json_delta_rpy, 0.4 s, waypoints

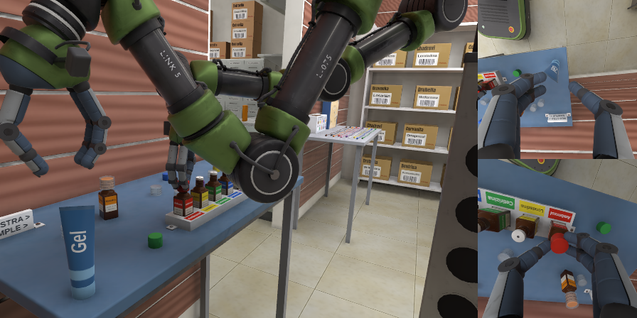R 394 342 885, -3 5 -100, -53 85 6, 17, tips 0 -17 144, 12 18 146, -12 18 146. L 265 628 998, 0 -7 -100, 1 100 -7, 34, tips 0 26 146, 12 -25 147, -12 -25 147. Base. Camera -155 765 1091, 66 -72 -22, -73 -68 4

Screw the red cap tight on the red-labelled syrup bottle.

{"right": {"position": {"x": -0.2, "y": 0.0, "z": -0.1}, "rotation": {"roll": 0.1, "pitch": -0.1, "yaw": 3.5}, "grip": 0.18, "thumb": {"thumb_x": 0.0, "thumb_y": -3.4, "thumb_z": 0.0}, "index": {"index_x": 0.0, "index_y": 3.6, "index_z": -0.2}, "middle": {"middle_x": 0.0, "middle_y": 3.6, "middle_z": 0.3}}, "left": {"position": {"x": 0.1, "y": 0.1, "z": -0.1}, "thumb": {"thumb_x": 0.0, "thumb_y": -0.1, "thumb_z": 0.0}, "index": {"index_x": 0.0, "index_y": 0.1, "index_z": 0.1}, "middle": {"middle_x": 0.0, "middle_y": 0.3, "middle_z": -0.1}}, "base": {"forward": -0.1, "left": 0.0, "turn_left": 0.0}}
